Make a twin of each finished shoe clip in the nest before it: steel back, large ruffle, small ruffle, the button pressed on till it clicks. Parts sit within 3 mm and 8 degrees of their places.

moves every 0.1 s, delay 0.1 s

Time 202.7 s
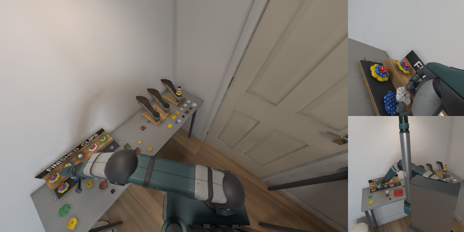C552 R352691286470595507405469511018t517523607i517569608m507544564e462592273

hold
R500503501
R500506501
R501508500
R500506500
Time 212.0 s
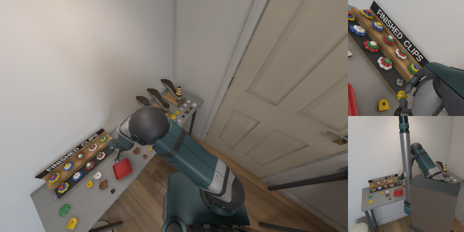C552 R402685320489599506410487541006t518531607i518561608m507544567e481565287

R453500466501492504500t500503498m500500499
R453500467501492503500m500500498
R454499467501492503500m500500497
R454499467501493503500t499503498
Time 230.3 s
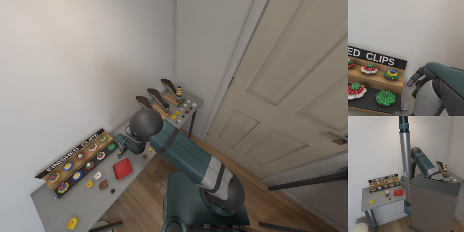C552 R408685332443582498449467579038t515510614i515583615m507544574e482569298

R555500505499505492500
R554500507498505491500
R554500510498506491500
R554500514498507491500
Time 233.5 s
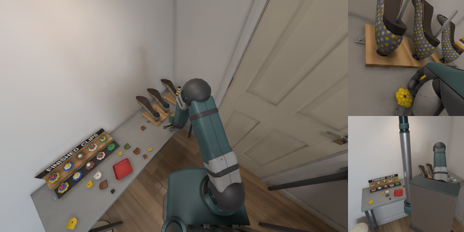C552 R491702379481598498488500599026t516519607i516575607m506544573e518567326

Rt500499500
Rt500503500i500496500
hold
Rt501504500
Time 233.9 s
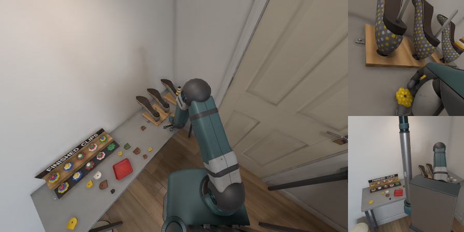C552 R491702379481598498488500599023t516520606i517573608m506544574e518568326

Ri501495500
Rt501500500i500499500
Rt500502499i500498499m500500498
R500500500i500498499m500500497
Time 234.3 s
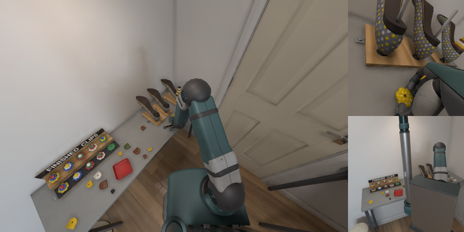C552 R491702379481598498488500599019t517522606i517569608m506544574e518568326

Rt500504499i501497499
Ri501496499m500500497
Rm500500497
Rm500500497
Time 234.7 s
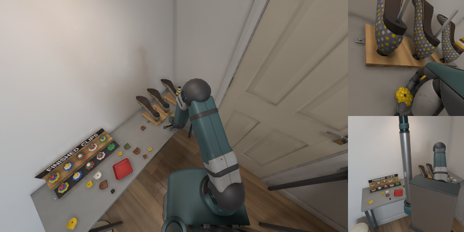C552 R491702379481598498488500599018t517523606i517569607m506544570e518568326

R500499500t499501500i500497500m500500497
R500496500
R500490500i500497499
R499481499t500501499
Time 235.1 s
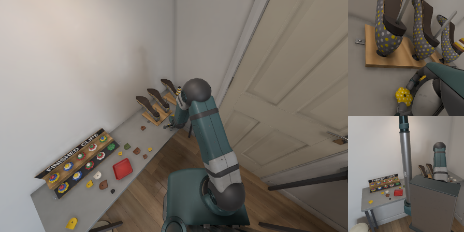C552 R491700379481598498488500599018t517523607i517569608m507544567e518566325

R497472498500499500500
R492461497501497500500
R485454494502495500500
R474456488503492500500
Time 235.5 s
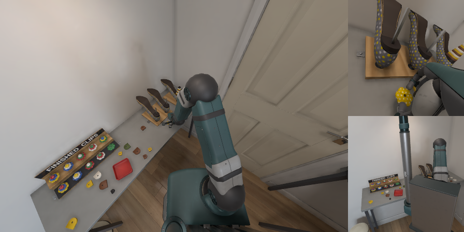C552 R488686377482598499484498599018t517523606i517569608m507544567e520555315

R464465482504489499500
R455479479504486499500
R449491477504485500500
R447498476504485500500m500500501
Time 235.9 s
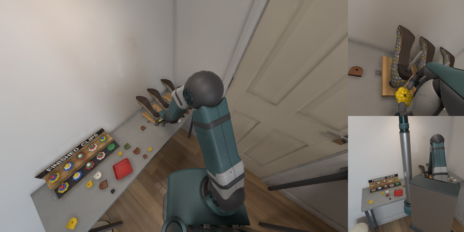C552 R471676370483598501467493594018t517523606i517569608m507544567e515550306

R446500475505485501500t500502499
R446500475505485501500i501496498m500500499
R446500474505485501500
R446500474505485501500m500500498
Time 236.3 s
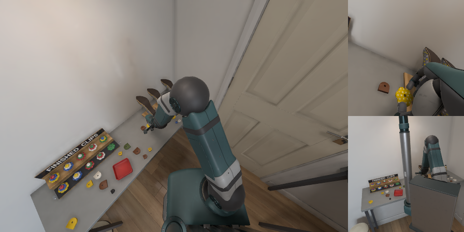C552 R450676360482598504447487584018t517523606i517569607m507544567e506552303

R446500474506486502500m500501498
R447501474505486502500t499503499
R447500474505487502500
R447500474505487502500
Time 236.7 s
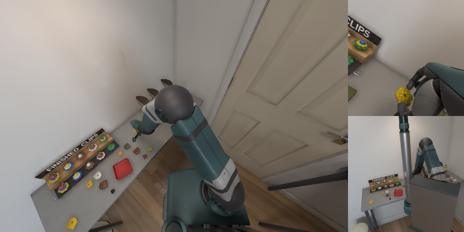C552 R428676351479597508432480571019t517523607i517569607m506545565e497556299

R447499474505488502500
R447500475504489502500
R448502475504489502500
R449508475503490502500
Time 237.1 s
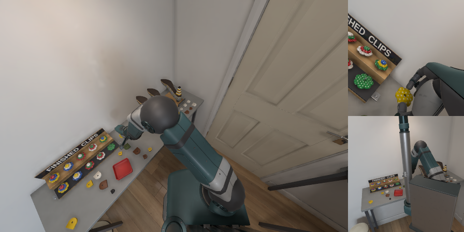C552 R407676341475596510422474557019t516523607i517569607m506545565e488561295

R452516476503491502500
R462525481502493502500
R472531486500496501500
R483528491500498501500
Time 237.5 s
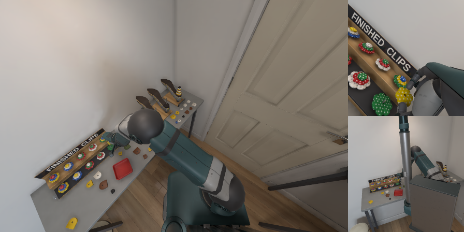C552 R391685333473596510417472548019t516523607i517569607m506545565e478572293

R491521495500499501500
R497510498t500502499i500496499
Rt500501499i500497499m500499501
Rm500499502
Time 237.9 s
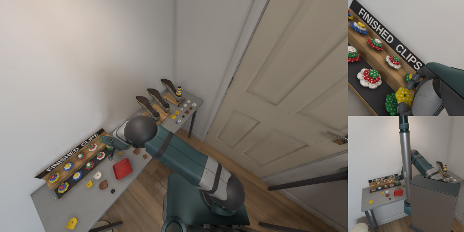C552 R388691332472596509417471547019t516523607i517570608m507545565e475577294

hold
R501501500m500500502
R501504500502498499500
R501507500503497498500
R500507500
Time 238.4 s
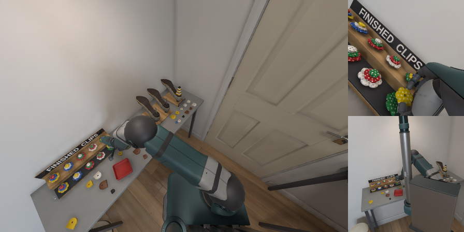C552 R388692332473596511416471545018t517523606i517570608m507544567e474578294

R500506500501499500500
R500505500
R500504500
R500503500
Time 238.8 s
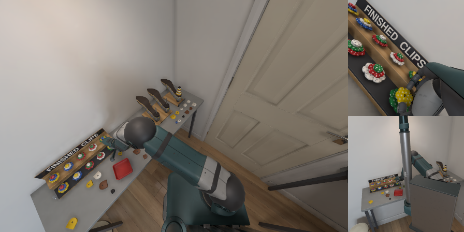C552 R388694332473596512415471544018t517523606i517570608m506544568e473580294

hold
hold
hold
Ri500498500
Rt500499500i500499500
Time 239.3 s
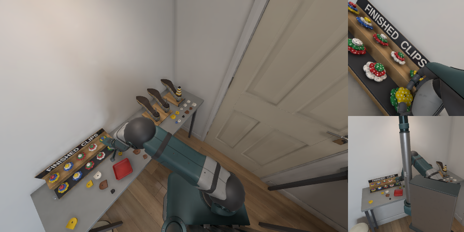C552 R388695332473596512415471544018t517523606i517570608m506544568e473580294

Rt500498500i500502500
Rt499495501i499504500
Rt499496500
Ri500503500m500500501
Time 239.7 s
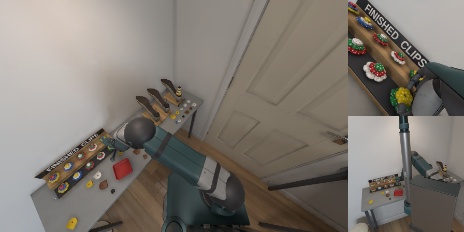C552 R388695332473596512415471544023t516520607i517572608m506544568e473580294

hold
Rm500500501
Rm500500502
Rt501500500m500499504
R500499500m500499504
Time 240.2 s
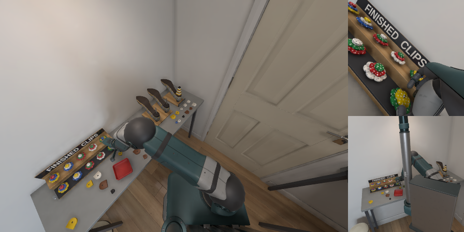C552 R388695332473596512415471544026t516518606i517574608m506544569e473580294

R501497500m500500504
R502493500
R503488500
R511483501500501500500
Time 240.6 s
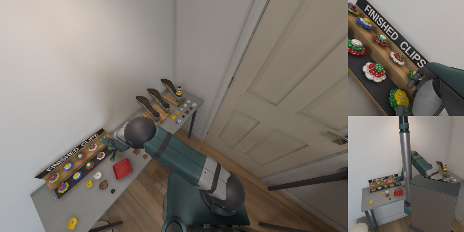C552 R389693332473596512415471544025t516518606i517574608m506544574e474578294

R524480503500502500500
R538482505500504500500
R549488506499506499500
R554495506498507499500
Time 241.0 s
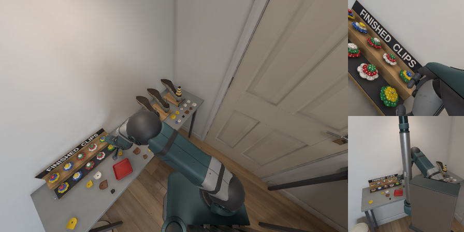C552 R400686333474596513417471547026t516518606i517574608m506544574e481568294

R557499507498508499500
R557500508498508499500
R557500509497509499500
R557500510496510499500
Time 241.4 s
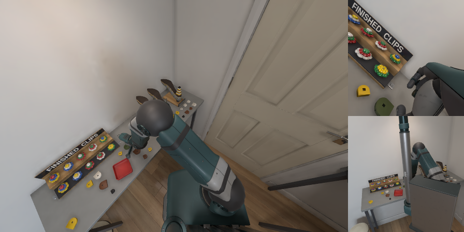C552 R423685336476596513422473557026t516518606i517574608m506544574e490560297

R556501513496511499500
R556501517496512499500
R555501520496514499500
R554500523496514499500
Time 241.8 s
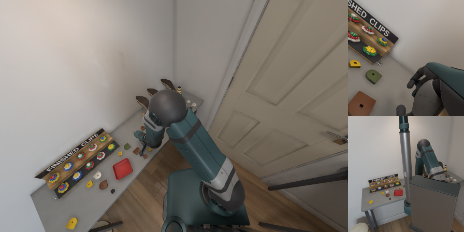C552 R446685341478597511433477571026t516518606i517574608m506544574e499556301

R552500526496515499500
R550500530496516499500
R549500533496516500500
R547500536497516500500
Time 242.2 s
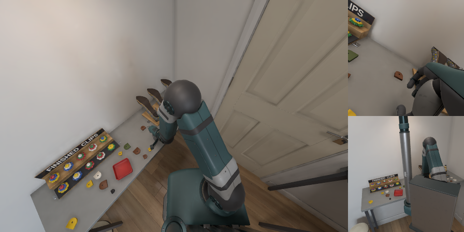C552 R466685351481598510450482584026t516518606i517574608m506544574e508554307

R546500539497516500500
R544500541497516500500
R543500542497515500500
R542501542498514500500
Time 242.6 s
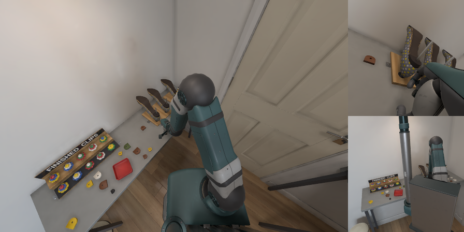C552 R483685366482598509470486594026t516518606i517574608m506544574e518554313

R543503541498514500500
R541507538499512500500
R537513533500510500500
R529517524500507500500
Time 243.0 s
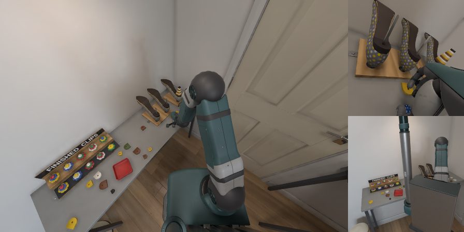C552 R499687382483598509488488599026t516518606i517574608m506544574e525558320

R519516515500505500500
R511511507
R505505503
hold
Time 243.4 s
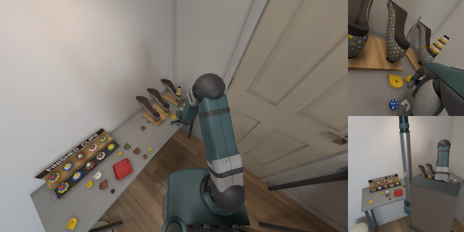C552 R506693388484598510494489599026t516518606i517574608m506544574e527562325

R501500500
hold
hold
R498505499t500505500i500495500
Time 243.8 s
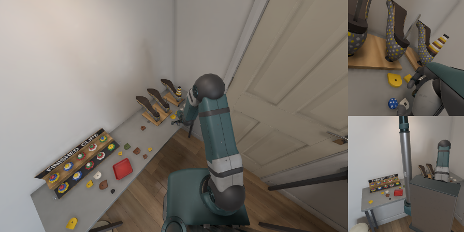C552 R506693388484598511494488599026t516518606i517574608m506544574e527562325

R497511499
R496517499500499500500i500495500
R497519499
R498515500i500499500
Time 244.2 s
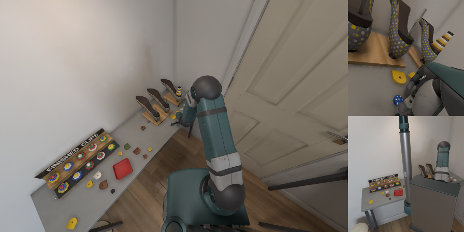C552 R505699387484598510493488599018t516523606i517569608m506544574e526567328

R500510500
R500505500i500497499
R500502500t501502500i500499500
Rt500502500i500497499
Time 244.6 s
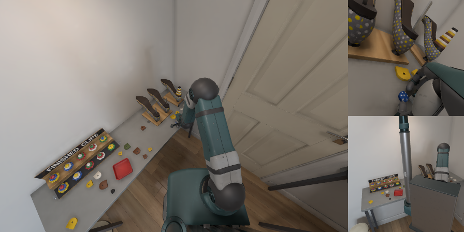C552 R505702387484598510493488599016t517525606i517567608m506544574e525569329

Rt501502500i500501500
R500501500t501505500i501495500
hold
hold
Rt500503500i500495500
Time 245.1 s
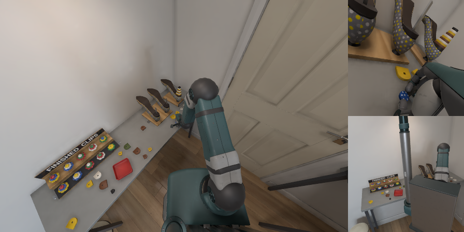C552 R505702387484598510493488599010t517529606i518563608m506544574e525569329

Ri500495500
Rt500500501i499500500
Rt500499500i500499499
Rt500501499i500497498m500500497
hold
Rt500503499i500496499m500500497
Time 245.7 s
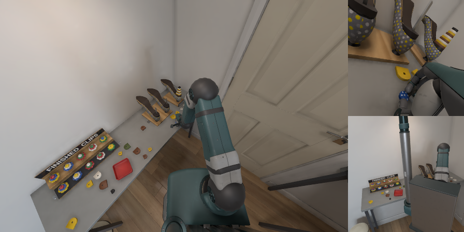C552 R505702387484598510493488599008t517529606i518561607m507544573e525569329

Rm500500497
Rm500500497
Ri501496499m500500497
Rm500500497
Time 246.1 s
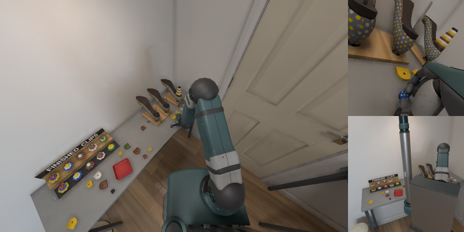C552 R505702387484598510493488599007t517530606i518561608m507544569e525569329

R500497500
R499491500
R497480499500499500500
R493471495501498500500
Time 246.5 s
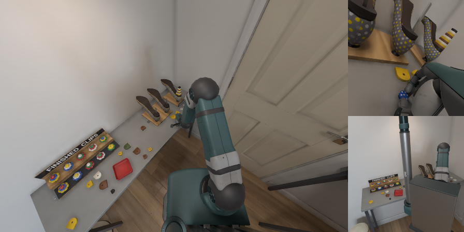C552 R505699387484598510493488599007t518531606i518561608m507544566e526566327

R483466488501495500500
R472466481501492500500
R461475474500489499500
R454487469500487499500
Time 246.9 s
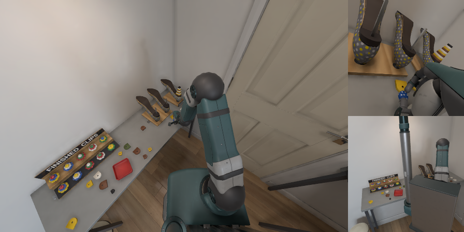C552 R497686382483598511485487598007t518531606i518561608m507544566e523556317

R451496468501486500500
R449499467502486500500
R449500467501486500500
R449500467501486500500
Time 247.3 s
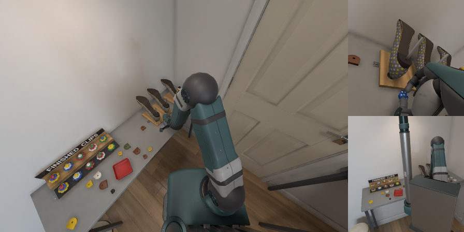C552 R477684369483598509465485593007t518531606i518561608m507544566e513554311

R447500469502485500500
R446500470502485500500
R446500471501486500500
R445500473501486501500
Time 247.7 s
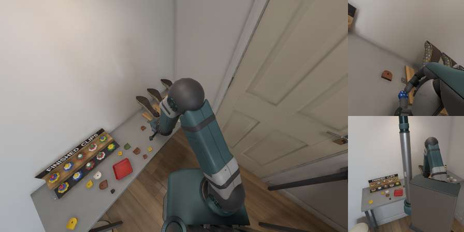C552 R457684356482598508447484583007t518531606i518561608m507544566e504555305

R444500474502487501500
R444500476502487501500
R444499478502488501500
R443500479501489500500
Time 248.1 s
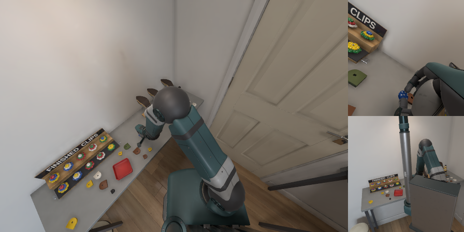C552 R434684347480598507433481571007t518531606i518561608m507544566e494559300

R443500480501489500500
R443500481501490501500
R443501482501491501500
R444503483501492501500
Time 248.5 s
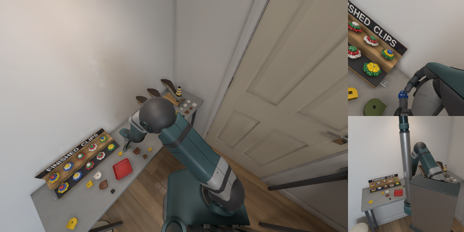C552 R411684339479598505423480560007t518531606i518561608m507544566e485565296

R449508484501493501500
R457512485500494501500
R470514489500496501500
R482513493
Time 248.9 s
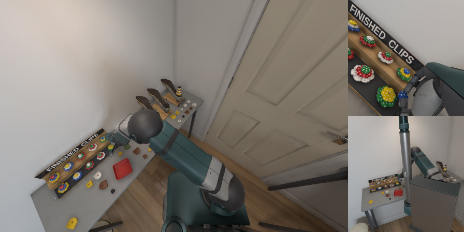C552 R391688333478598504417480552007t518531606i518561608m507544566e477574294

R493509497500499500500
hold
hold
R500499500500500501500
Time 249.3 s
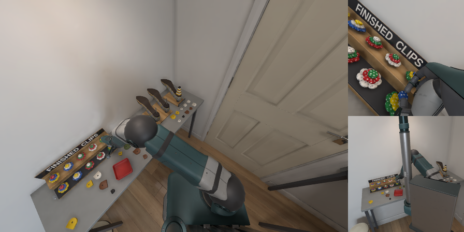C552 R388691332479598503417480551007t518531606i518561608m507544566e475577294

hold
R500500500
R501501500
R501504501
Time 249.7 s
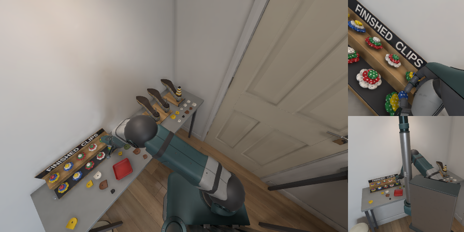C552 R388691332478597504417479551007t518531606i518561608m507544566e475577294

R502507502
R501508501500500500500
R500506501
R500503500
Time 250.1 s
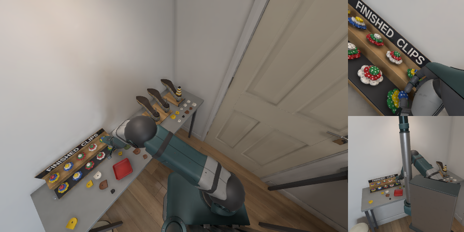C552 R388694332478597504417479551007t518531606i518561608m507544566e474579295

hold
hold
hold
R500504500
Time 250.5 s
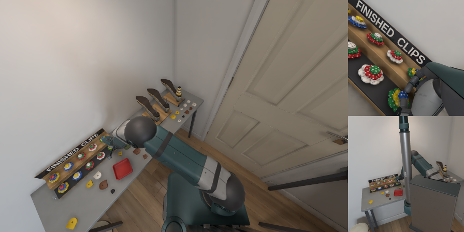C552 R389694332478597504417479551007t518531606i518561609m507544566e474579295

R501507500
R501509500
R501510500
R501510500
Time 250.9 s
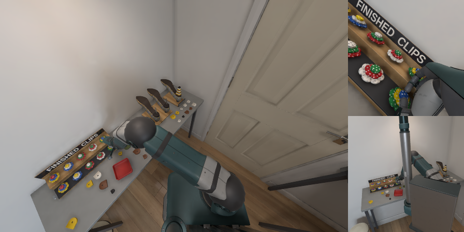C552 R388695333477597504417478551007t518531605i518562608m507544566e473580295

R501509500t500500501i500494498m500500499
R501505500
R500501500
Rt500501500
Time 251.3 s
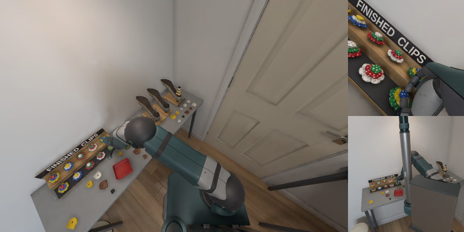C552 R388695333478597504417479551007t518531606i518562608m507544566e474580295

R501501500
hold
hold
Ri501496498
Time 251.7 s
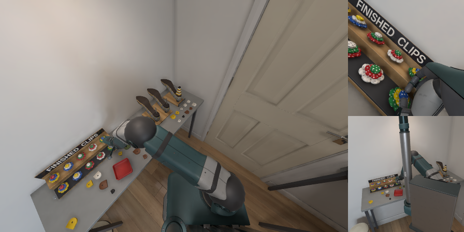C552 R388695332478597504417479551007t518531606i518562608m507544565e474580295

Rt500501500i500499500
Rt500499500i500501500
Rt500496500i500503500
Rt499494502i499505500
hold
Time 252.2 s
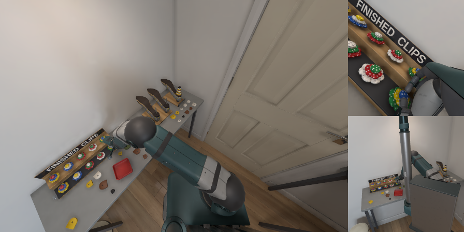C552 R389695332478597504417479551009t518529606i518564608m507544565e474580295

Rt499497500
Rt500498499
Rt500498499
hold
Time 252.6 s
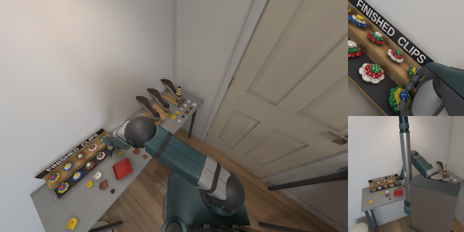C552 R389695332478597504417479551015t517526606i517567608m507544565e474580295

R500499500
R500493500
R502485500t500501501i500501500m500500501
R506474499500500499500m500500504
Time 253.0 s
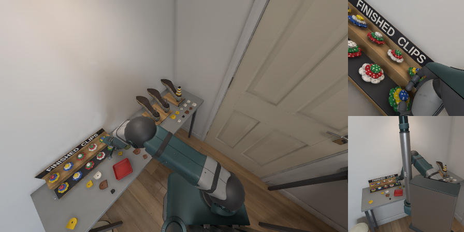C552 R389693332478597504417479551016t517525606i517567608m507544565e475578294

R512465499501499498500i500500499m500500506
R521460497502498496500t500501500m500500506
R529460495502497494500m500500505
R532464495502498494500
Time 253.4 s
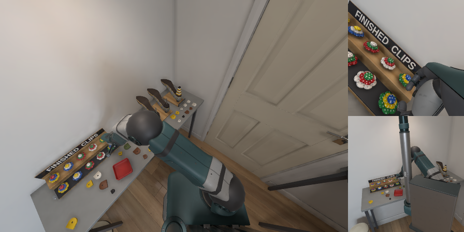C552 R395679332481598505415481550015t517526607i517567608m507544572e483564291

R531469496501498495500
R523477497501499496500
R516485497
R508493499
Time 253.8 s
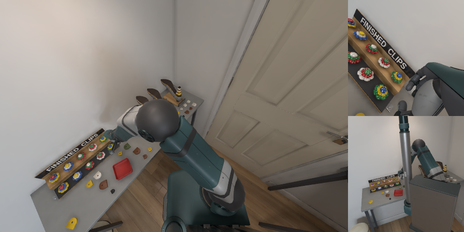C552 R406668330487599507413485547014t517526607i517567608m507544574e492553288

hold
hold
R500500500
hold
